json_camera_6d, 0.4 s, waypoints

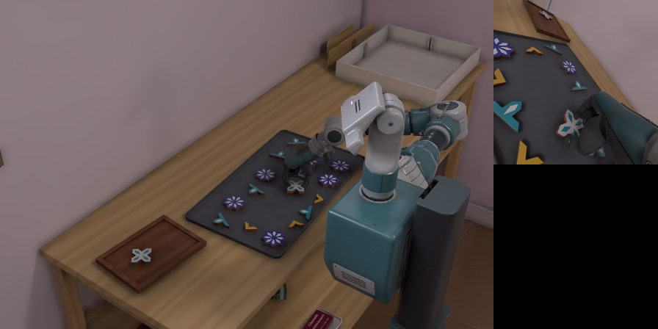R 151 62 2036, -2 81 58, -100 -6 5, 18, tips 15 22 124, 15 67 125, 6 44 70, -10 41 62, -21 40 56. Base. Camera 2091, 0 -82 -58
{"arm": {"position": [0.151, 0.062, 2.036], "rotation": [-0.078, 0.577, -0.813, -0.997, -0.061, 0.052], "gripper": 0.018, "thumb": [0.015, 0.022, 0.124], "index": [0.015, 0.067, 0.125], "middle": [0.006, 0.044, 0.070], "ring": [-0.010, 0.041, 0.062], "little": [-0.021, 0.040, 0.056]}, "base": [0.000, 0.000, 0.000]}

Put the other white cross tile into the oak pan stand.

{"arm": {"position": [0.092, 0.060, 1.986], "rotation": [-0.055, 0.576, -0.816, -0.998, -0.049, 0.033], "gripper": 0.004, "thumb": [0.016, 0.034, 0.122], "index": [0.016, 0.056, 0.123], "middle": [0.006, 0.044, 0.065], "ring": [-0.010, 0.042, 0.058], "little": [-0.021, 0.041, 0.053]}, "base": [0.000, 0.000, 0.000]}
